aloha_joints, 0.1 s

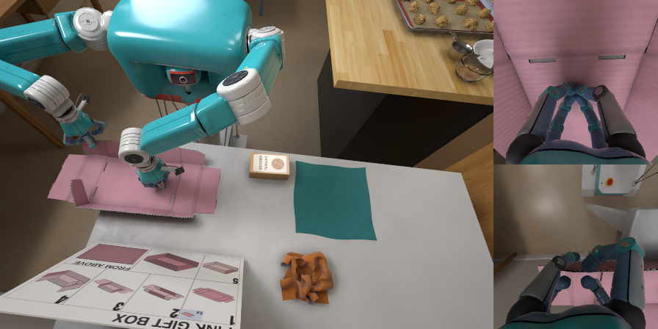R joints 69 77 -55 135 93 -90 29, 349 -269 798, 0 1 -100, 71 71 1, 7, tips 0 0 123, 19 0 91, 0 20 91, -19 0 91. L joints 116 22 -104 84 -65 64 121, 455 -14 775, 1 0 -100, 71 71 1, 4, tips 0 9 123, 8 0 123, 0 -8 123, -9 0 123. Torso joints 273. Base. Camera 726 267 1488, -47 -1 -88, -12 99 5
[2.028, 0.389, -1.818, 1.470, -1.139, 1.111, 2.109, 0.03, 0.000, 0.009, 0.123, 0.008, 0.000, 0.123, 0.000, -0.008, 0.123, -0.009, 0.000, 0.123, 1.198, 1.337, -0.957, 2.354, 1.615, -1.578, 0.500, 0.05, 0.000, 0.000, 0.123, 0.019, 0.000, 0.091, 0.000, 0.020, 0.091, -0.019, 0.000, 0.091, 0.273, 0.000, 0.000, 0.000]

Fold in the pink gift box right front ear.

[2.008, 0.374, -1.834, 1.464, -1.151, 1.096, 2.110, 0.05, 0.000, 0.008, 0.122, 0.009, 0.000, 0.123, 0.000, -0.012, 0.125, -0.009, 0.000, 0.123, 1.208, 1.321, -0.959, 2.316, 1.616, -1.587, 0.478, 0.05, 0.000, 0.000, 0.123, 0.019, 0.000, 0.092, 0.000, 0.019, 0.091, -0.019, 0.000, 0.092, 0.272, 0.000, 0.000, 0.000]
